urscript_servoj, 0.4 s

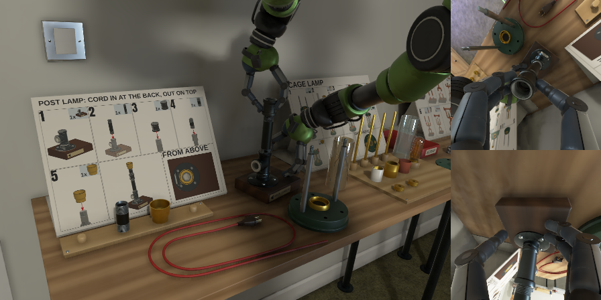R joints 17 20 44 68 -45 110, 611 -242 61, 11 41 -91, -94 -25 -23, 60, tips 0 -39 145, 12 39 146, -12 38 147. L joints -38 51 32 -24 -81 -95, 593 -176 246, -21 -19 -96, 69 66 -29, 31, tips 0 24 145, 12 -23 146, -12 -24 146. Torso joints 842. Base. Camera -97 335 451, 81 -46 -36, -48 -88 5
servoj([0.2904, 0.3555, 0.7636, 1.1926, -0.7815, 1.9238]) # right
rq_move(133) # right
set_thumb([0.000, -0.039, 0.145]) # right
set_index([0.012, 0.039, 0.146]) # right
set_middle([-0.012, 0.038, 0.147]) # right
servoj([-0.6673, 0.8865, 0.5584, -0.4124, -1.4081, -1.6543]) # left
rq_move(192) # left
set_thumb([0.000, 0.024, 0.145]) # left
set_index([0.012, -0.023, 0.146]) # left
set_middle([-0.012, -0.024, 0.146]) # left
set_torso([0.842])
set_base([0.000, 0.000, 0.0000])

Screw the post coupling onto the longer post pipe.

servoj([0.2959, 0.3562, 0.7323, 1.2390, -0.7803, 1.8662]) # right
rq_move(117) # right
set_thumb([0.000, -0.039, 0.146]) # right
set_index([0.012, 0.054, 0.147]) # right
servoj([-0.6668, 0.8639, 0.6047, -0.1506, -1.0755, -2.7768]) # left
rq_move(223) # left
set_thumb([0.000, 0.011, 0.141]) # left
set_index([0.012, -0.016, 0.144]) # left
set_middle([-0.012, -0.015, 0.143]) # left
set_base([0.000, 0.000, -0.0002])
